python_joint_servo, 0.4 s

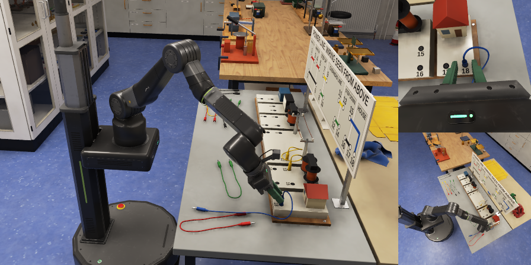R joints 39 56 55 38 42 -62, 664 -441 79, 65 0 -76, 1 -100 0, 30. Torso joints 425. Base. Camera 460 -1435 854, -6 87 -49, 100 7 2
arm.servo_j([0.684, 0.981, 0.962, 0.663, 0.730, -1.090])
arm.gripper.move(0.030)
torso.move(0.425)
base.move(0.000, 0.000, 0.000)

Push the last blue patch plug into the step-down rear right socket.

arm.servo_j([0.739, 0.817, 1.048, 0.603, 0.847, -1.055])
